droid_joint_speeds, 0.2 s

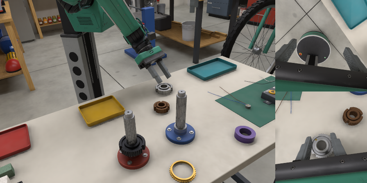R joints -53 135 14 132 25 -62 -43, 522 -377 63, 64 -30 -71, -43 -90 0, 43. L joints 94 13 -78 87 -86 103 -105, 577 -25 256, 0 0 -100, 0 -100 0, 110. Torso joints 648. Camera 717 -1095 457, -34 79 -52, 93 35 -7

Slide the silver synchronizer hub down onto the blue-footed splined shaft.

[-0.06, -0.03, -0.03, -0.02, -0.17, 0.07, -0.03, 0.33, 0.00, 0.00, 0.00, 0.00, 0.00, 0.00, 0.00, 0.00, 0.000]
